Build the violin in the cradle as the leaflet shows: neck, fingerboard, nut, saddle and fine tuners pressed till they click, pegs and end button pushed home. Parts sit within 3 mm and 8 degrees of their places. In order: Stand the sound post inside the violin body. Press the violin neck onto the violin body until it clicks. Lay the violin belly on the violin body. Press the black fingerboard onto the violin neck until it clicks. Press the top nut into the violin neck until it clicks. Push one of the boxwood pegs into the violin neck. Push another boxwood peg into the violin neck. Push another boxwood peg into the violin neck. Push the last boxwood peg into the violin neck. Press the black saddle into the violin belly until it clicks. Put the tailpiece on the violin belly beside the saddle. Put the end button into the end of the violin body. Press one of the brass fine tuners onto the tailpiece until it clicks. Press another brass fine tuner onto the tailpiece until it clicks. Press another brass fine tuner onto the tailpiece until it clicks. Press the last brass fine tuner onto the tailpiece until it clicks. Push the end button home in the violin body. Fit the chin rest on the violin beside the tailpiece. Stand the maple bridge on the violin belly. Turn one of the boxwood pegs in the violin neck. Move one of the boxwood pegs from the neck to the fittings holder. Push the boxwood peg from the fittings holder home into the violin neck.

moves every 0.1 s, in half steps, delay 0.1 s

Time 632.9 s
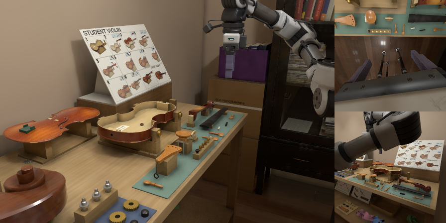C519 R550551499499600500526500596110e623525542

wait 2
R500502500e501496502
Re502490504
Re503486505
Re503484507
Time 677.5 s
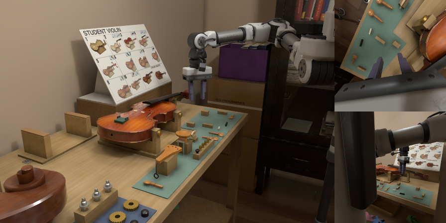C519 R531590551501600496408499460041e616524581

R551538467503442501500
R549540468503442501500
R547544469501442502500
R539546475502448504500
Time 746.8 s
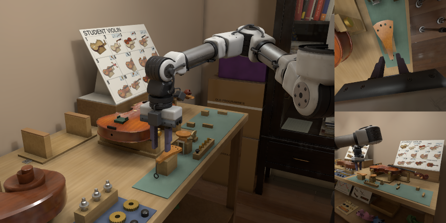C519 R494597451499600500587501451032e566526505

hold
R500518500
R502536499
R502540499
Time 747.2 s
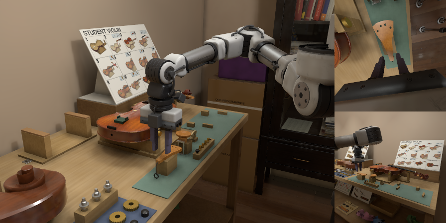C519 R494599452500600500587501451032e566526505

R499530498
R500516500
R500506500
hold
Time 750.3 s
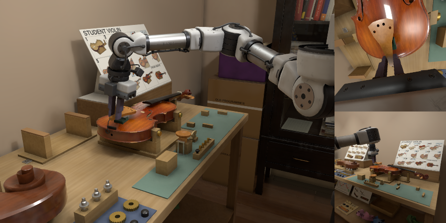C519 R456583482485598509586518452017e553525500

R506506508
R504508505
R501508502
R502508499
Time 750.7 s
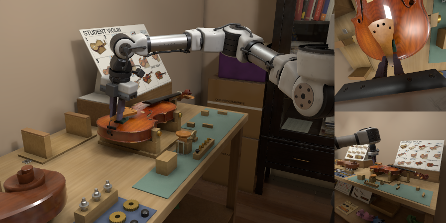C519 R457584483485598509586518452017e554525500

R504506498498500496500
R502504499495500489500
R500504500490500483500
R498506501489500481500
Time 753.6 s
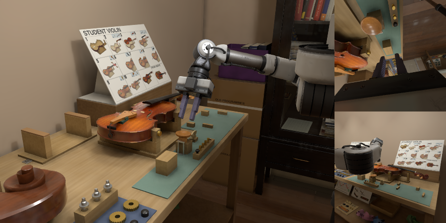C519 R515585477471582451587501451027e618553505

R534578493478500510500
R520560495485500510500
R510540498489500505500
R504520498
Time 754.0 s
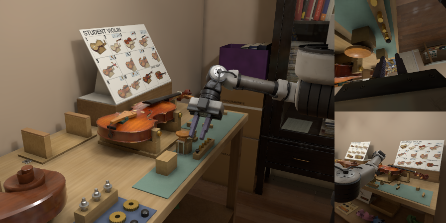C519 R522600476465572440587501451027e630572496

hold
hold
hold
R503518501
R504536500
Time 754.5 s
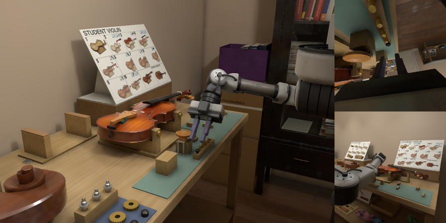C519 R522601476465571439587500451027e630574495

R503540501
R500532500
R500518500
hold
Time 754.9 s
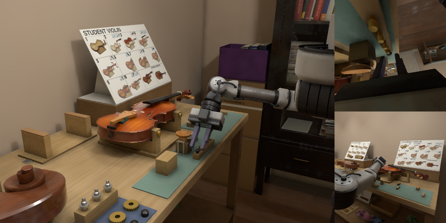C519 R523609476465571439587500451027e631578493

hold
R500500500501500502474
hold
hold
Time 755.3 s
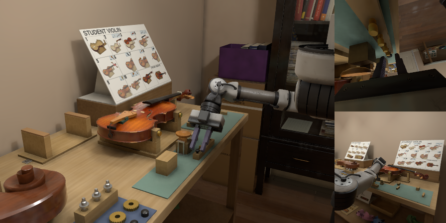C519 R523610476465571439587501451027e631578492

hold
hold
hold
hold
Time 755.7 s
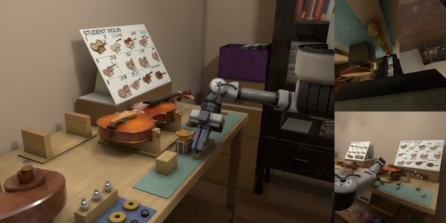C519 R523610476465571439587501451013e631578492

hold
R500482500
R498462501501500497500
R486448498510500493500
R469440495521500488500
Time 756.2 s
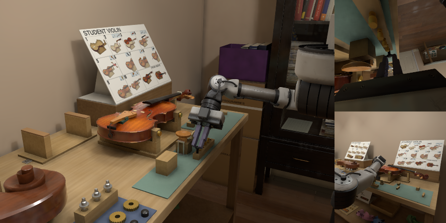C519 R523606476465571439587500451013e631576494

R448438493531500481500
R433438490538500478500
R422442488540500477500
R417446488541500479500
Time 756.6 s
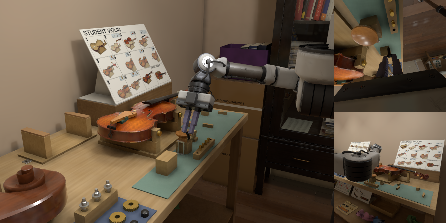C519 R512592474476587456587500451013e616556505

R415450489543500478500
R413452488543500478500
R408458488543500478500
R406464489542500476500
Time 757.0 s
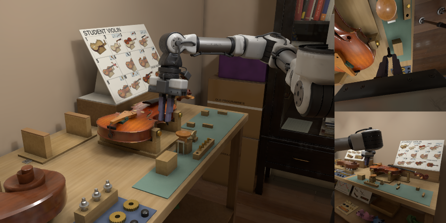C519 R494581471492599485587500451013e584531508

R404468490542500476500
R402476489543500478500
R400490490543500478500
R399506492543500478500
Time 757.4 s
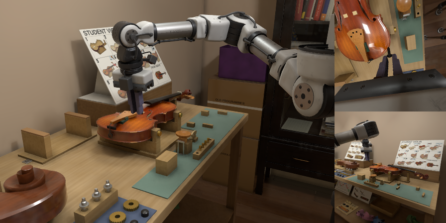C519 R473574468509598516587500451013e550515495

R407528495543498478500
R417550497543498478500
R439568502540500477500
R461576505534498479500e423548417
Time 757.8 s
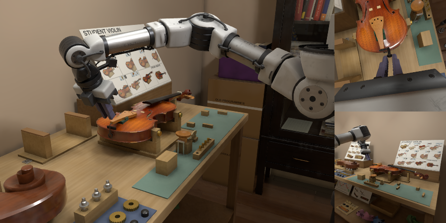C519 R453578466525586545587500451013e522518473

R477564508526498485500e455536442
R491542509518498491500e473528466
R499524507
hold
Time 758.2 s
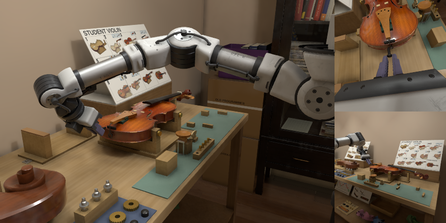C519 R447590467534571561587501451013e510526459

hold
hold
R500502500
hold
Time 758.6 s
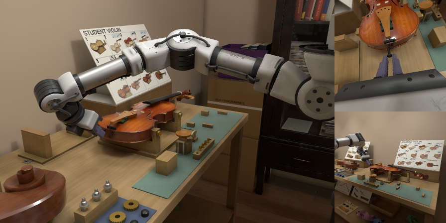C519 R447591467534571562587501451013e510527459

R500502500
R500502500
hold
hold
R504512500
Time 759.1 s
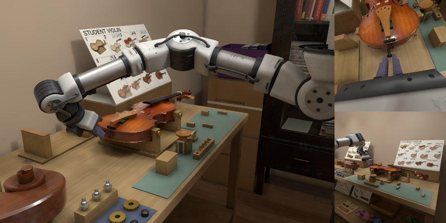C519 R447592467534571562587501451013e509527459

R509526500
R512530503
R515524508
R515512513
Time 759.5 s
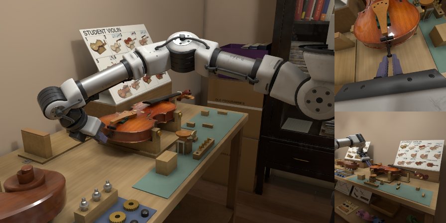C519 R449597468534571562587501451013e510529461

R511504515
R505500511
R503500507
hold
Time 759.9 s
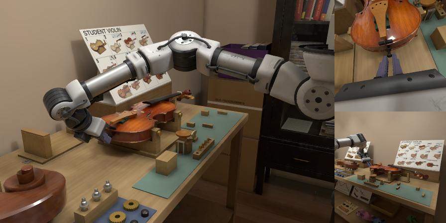C519 R451598470534571562587501451013e511528463

R501500502
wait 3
R505500506
R509500514
R510502517
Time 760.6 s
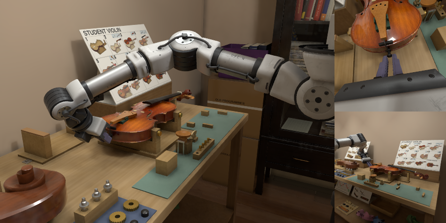C519 R451598471534571562588501452013e512528464

R510502515500502500511
R506502508500500500500
hold
hold
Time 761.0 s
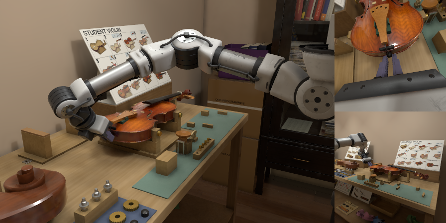C519 R452598474534571562587501451013e513527466

hold
hold
hold
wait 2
R500498500
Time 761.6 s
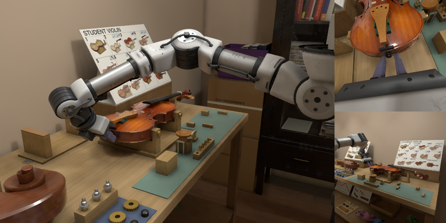C519 R453598474534571562587501451024e513527466

hold
R500498500
hold
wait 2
R496486491
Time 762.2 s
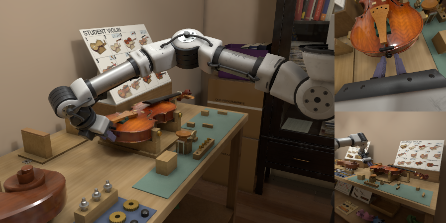C519 R453598474534571562587501451024e513527466

R493470481498500501500
R505448478493500503500
R525434484487500506500
R552430493483500510500
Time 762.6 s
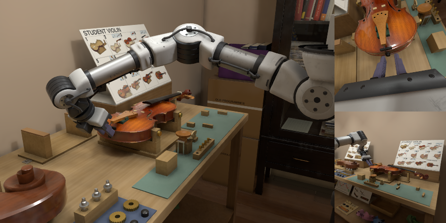C519 R453589470533574559587501451024e514523466

R574440503481500511500
R589452511478502510500
R595464515478502510500
R599474517478502510500e614482577
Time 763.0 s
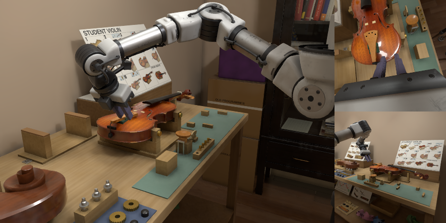C519 R469577471526584548587501451024e531510479

R602482518478500510500e620500576
R601492521478500510500e625518572
R601502521478502510500e626536566
R601512523478502510500e630538556
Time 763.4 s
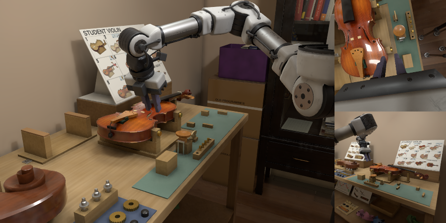C519 R491574476518592535588501452024e556508495

R600522524478500510500
R594536522479500512500
R588550518479502512500
R578562516478502510500
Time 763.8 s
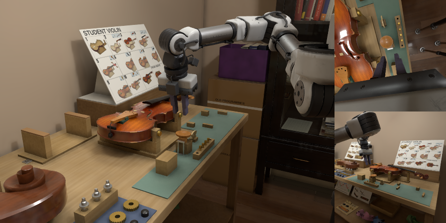C519 R512580481510597520587501451024e585516504

R568572512480500509500
R553580508480500509500
R537578504482500509500
R521560501488500508500
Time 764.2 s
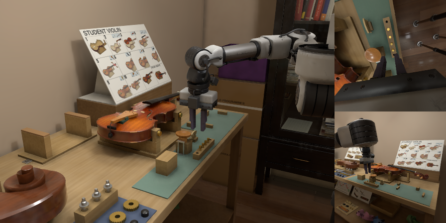C519 R525596484503600505587500451024e608530506

R511538499494500505500
R504518500496500502500
hold
hold
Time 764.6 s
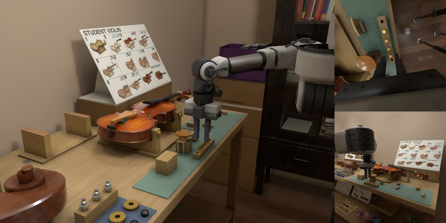C519 R527603484500600500587501451024e615537505

hold
R500516500
R497534499
R497538499
R500530500
